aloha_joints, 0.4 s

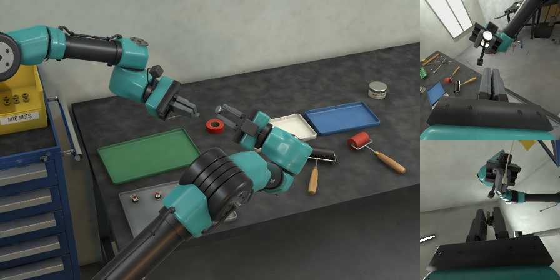R joints 5 49 82 -102 -101 3, 715 -116 356, -20 93 31, -69 9 -71, 17. L joints -11 40 78 71 57 40, 695 -20 334, 19 -96 -19, -87 -8 -48, 3. Camera -371 -920 1291, 63 49 -60, 62 -78 1
[-0.193, 0.698, 1.366, 1.233, 0.989, 0.703, 0.04, 0.083, 0.864, 1.424, -1.783, -1.762, 0.051, 0.18]

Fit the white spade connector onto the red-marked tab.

[-0.168, 0.723, 1.310, 1.292, 1.124, 0.543, 0.00, 0.083, 0.864, 1.424, -1.784, -1.762, 0.052, 0.00]
